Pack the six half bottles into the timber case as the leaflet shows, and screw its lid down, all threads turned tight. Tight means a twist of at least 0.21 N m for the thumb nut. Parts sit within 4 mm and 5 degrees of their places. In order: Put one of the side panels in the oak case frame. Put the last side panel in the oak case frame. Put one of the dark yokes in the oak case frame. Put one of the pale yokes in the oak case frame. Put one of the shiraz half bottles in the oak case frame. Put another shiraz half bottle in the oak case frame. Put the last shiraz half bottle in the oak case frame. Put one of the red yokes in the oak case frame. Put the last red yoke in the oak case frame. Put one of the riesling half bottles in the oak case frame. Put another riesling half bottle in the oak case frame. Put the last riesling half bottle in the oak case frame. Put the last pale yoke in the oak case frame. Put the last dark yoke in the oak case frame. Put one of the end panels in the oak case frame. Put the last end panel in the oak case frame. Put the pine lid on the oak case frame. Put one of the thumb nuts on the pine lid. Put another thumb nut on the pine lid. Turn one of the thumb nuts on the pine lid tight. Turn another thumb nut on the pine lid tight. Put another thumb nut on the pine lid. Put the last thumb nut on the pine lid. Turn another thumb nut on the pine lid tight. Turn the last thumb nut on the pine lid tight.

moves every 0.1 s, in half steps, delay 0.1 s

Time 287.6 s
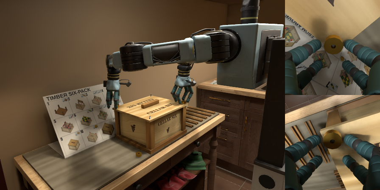C516 R548584515496600508412500452033t518475631i519525632m481524631r481476631e603517566 L458584505492600500501500400033t519525631i519476631m481476631r481524631e491518434

hold
hold
R504498501500502500500t500506499i500494499m500494500r500506500 L502500498500502502500t500494500i500505500m500505500r500495500
R504500501500504500500t500506499m500490500r500510500 L502500498500504502500t500489500m500509500r500490500
R504500501500510500500t500505500i500494500m500495500r500505500 L502500500500510502500t500494500i500505500m500504500r500496500
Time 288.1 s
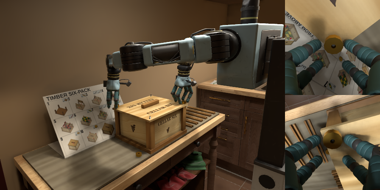C516 R548584515496600507413500450031t518477631i519524631m481523631r481477631e603517566 L458584505492600500503500400030t519523631i519477631m481477631r481523631e491518434

R506500501500518500500t500504500i500495500m500495500r500505500 L504500503500518500500t500501499i500505500m500504500r500496500
R510500503500542500500t500501500i500496499m500498499r500502499 L505500509500542500500t500496499i500504499
R514500504500570500500t500505498i500491497m500492497r500508497e506516503 L506500511498570500500t500491497i500509497m500508497r500492497
R520500503500604500500t500508497i500486494m500488495r500512495 L508498515500604500500t500489497i500510496m500509497r500491497
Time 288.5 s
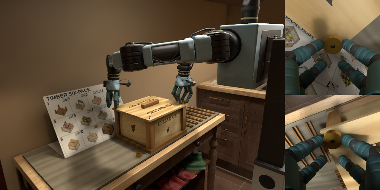C516 R549584516497600508408500462023t518481631i519520632m481516630r481484630e603517566 L458584505492600501490500401023t519520631i519481631m481484631r481516631e491518434

R522500499500628500500t500508497i500485495m500489496r500511496 L511498518500630500500i500511496m500509497r500491497
R525498498500642500500t500510497i500484494m500492497r500508497 L517498519500646500500t499490497i500513496m500506498r500494498
R525498494500648500500 L522498517500654502500t499489496i500514495m500505498r500495498
R524498489500652500500 L524498514500656502500e499494506
